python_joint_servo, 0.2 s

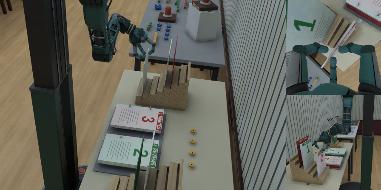R joints -90 16 90 -68 -96 -105, 248 391 1001, 46 0 -89, -89 -1 -46, 30, tips 0 -23 137, 21 12 136, -20 12 136. Torso joints 819. Base. Camera 445 -1264 1900, -10 82 -57, 99 16 6
arm.servo_j([-1.571, 0.280, 1.570, -1.183, -1.668, -1.837])
arm.gripper.move(0.030)
arm.move_thumb(0.000, -0.023, 0.137)
arm.move_index(0.021, 0.012, 0.136)
arm.move_middle(-0.020, 0.012, 0.136)
torso.move(0.819)
base.move(0.000, 0.000, 0.000)

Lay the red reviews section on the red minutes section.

arm.servo_j([-1.567, 0.276, 1.538, -1.179, -1.648, -1.803])
arm.gripper.move(0.031)
arm.move_thumb(0.000, -0.024, 0.136)
arm.move_middle(-0.021, 0.012, 0.136)
